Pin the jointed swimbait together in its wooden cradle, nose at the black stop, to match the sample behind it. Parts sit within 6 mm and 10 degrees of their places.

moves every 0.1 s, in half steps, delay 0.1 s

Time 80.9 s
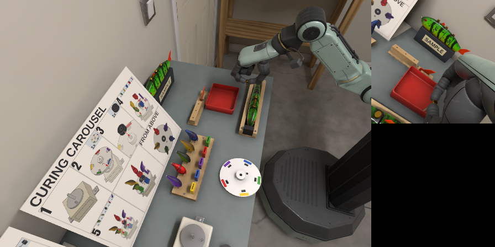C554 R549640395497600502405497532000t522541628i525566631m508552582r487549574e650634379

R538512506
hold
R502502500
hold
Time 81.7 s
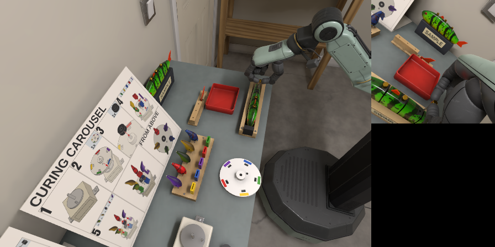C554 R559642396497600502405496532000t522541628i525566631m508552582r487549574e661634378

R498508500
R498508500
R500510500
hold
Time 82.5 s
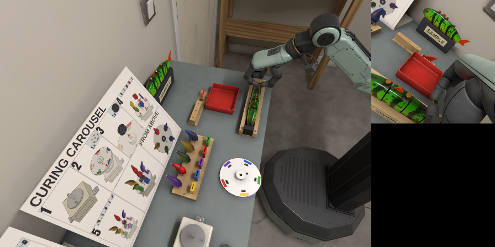C554 R558646396496600502405496532000t522541628i525566631m508552582r487550574e663634377

R500522502
R500524500
R500522500
R500520500
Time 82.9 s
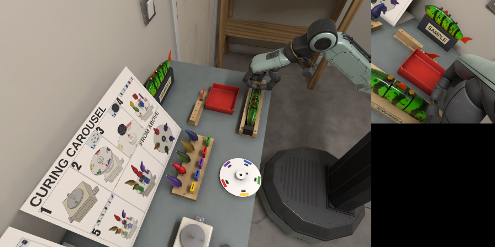C554 R558651396496600502405496532000t522541628i525566631m508552582r487550574e666634377

R500512500
hold
hold
Rt500501500i500499500
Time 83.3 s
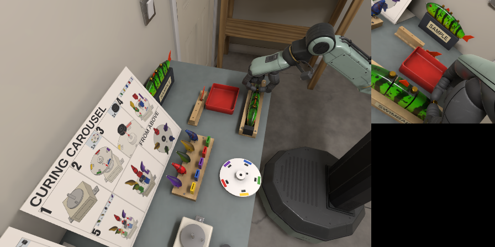C554 R558652396496600502405495532000t522541628i525566630m508552582r487549574e667634376

Rt500500501i500499500
Rt500499500i500501500
hold
Rt500499500i500502500
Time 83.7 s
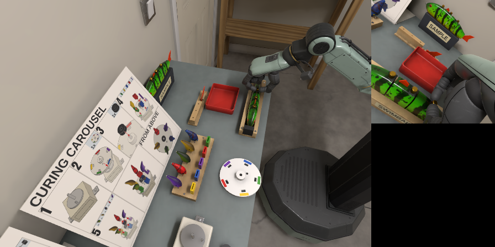C554 R558652396496600502405496532000t522540629i525567630m508552582r487550574e667634376

Rt500498500
Rt500495500i499505500
Ri499506501
R500502500t500498500i499506501
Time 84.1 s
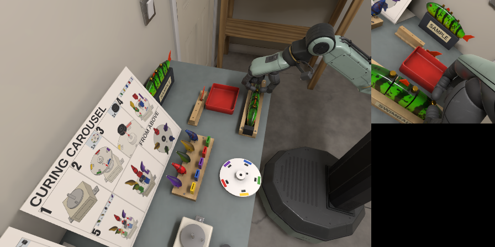C554 R558653396496600502405496532007t522536628i524571630m508552582r487549574e667634376

Rt500501500m500500503r500499503
R498484500t501503500m500500505r500499504
R496458501m500500505r500499504
R472446504r500500503
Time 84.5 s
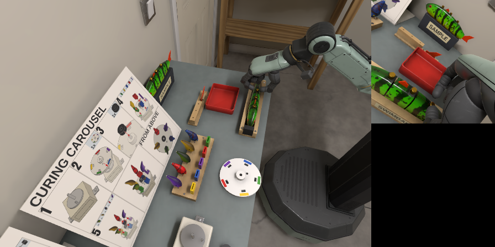C554 R558650396496600502405496532007t522538629i524574631m508552586r487548577e666634377

R436454513498504498500m500500502
R406472517497508493500
R391488520497510493500
R389496521497510493500m500500501
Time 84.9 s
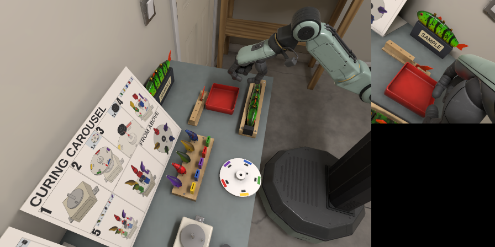C554 R540642400499600500407499536006t523538628i524574631m508552589r487549579e640633381

R391498520497510495500
R396506518499508496500
R398518519499508496500
R417540515498508498500
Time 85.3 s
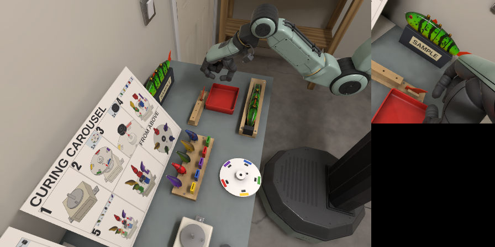C554 R516644404505600498410506543006t523539628i524574631m508552589r487549579e617626385

R451566510
R481574504501500504500
R498564500
R504546499
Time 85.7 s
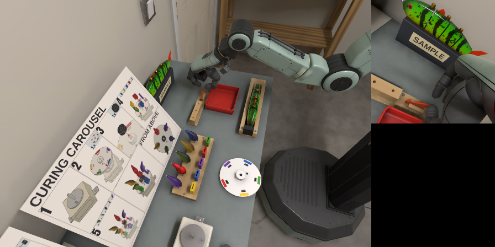C554 R509656406506600497410506544006t523539628i524574631m508552589r487549579e615625385

hold
R500506500
hold
hold
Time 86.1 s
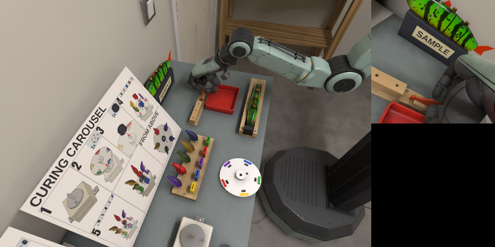C554 R509660406504600498410505544006t523539628i524574631m508552589r487549579e618626385

R502502502
R500504502500500498500
hold
hold
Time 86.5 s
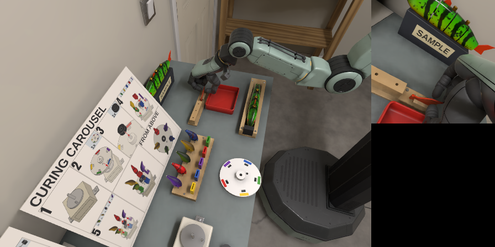C554 R510661406505600498410506544006t523539628i524574631m508552589r487549579e617626385

hold
Rt499501500i500498500
Rt500504500i501495500
hold
Rt500503500i501495500
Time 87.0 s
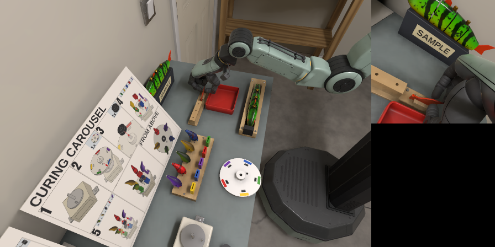C554 R510661406505600498410506544000t523542628i525570631m508552589r487549579e617626385

Rt500503500i500495500
Ri500495500
Rt500503500i501495500
Rt500504500
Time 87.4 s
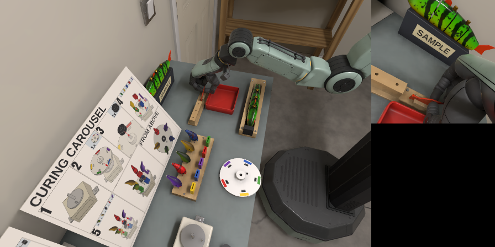C554 R510661406505600498410506544000t522545629i525565631m508552589r487549579e617626385

Rt500499500i500499500
Rt500501499i500498498m500500499r500500499
R502496500m500500497r500500497
R502474502t500503499i500497499m500500496r500500496
